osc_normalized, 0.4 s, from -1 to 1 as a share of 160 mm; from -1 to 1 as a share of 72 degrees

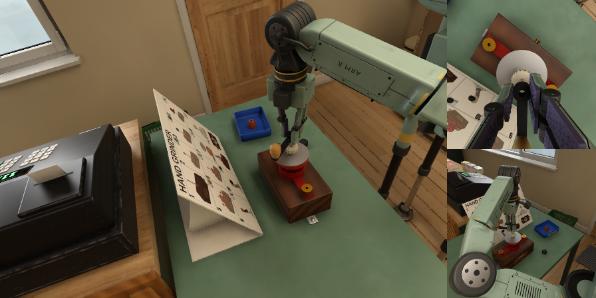R 609 -134 218, 0 0 -100, -44 90 0, 19. Base. Camera 915 273 672, -23 -69 -69, -87 46 -17

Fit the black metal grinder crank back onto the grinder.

[0.000, -0.001, -0.104, 0.000, 0.000, 0.000, 0.98, 0.000, 0.000, 0.000]
